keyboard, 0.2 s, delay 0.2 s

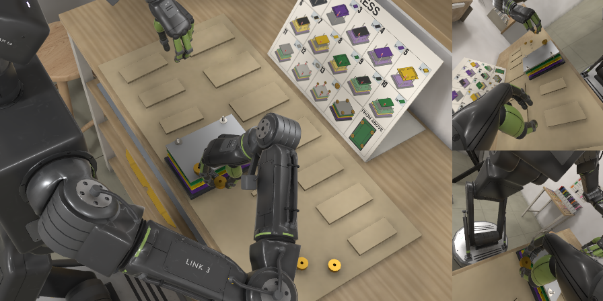R -14 1059 679, -1 100 0, -93 -1 36, 17, tips 15 32 124, 23 65 125, 5 63 125, -10 43 56, -22 42 51. L -134 1063 1060, 0 100 0, -72 0 70, 30, tips 15 -25 125, 24 -69 126, 6 -70 126, -10 -40 66, -21 -39 60. Base. Camera 1191, 0 81 58, 100 0 0

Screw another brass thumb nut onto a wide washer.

R> a27 w38 q7 x15 L> x1
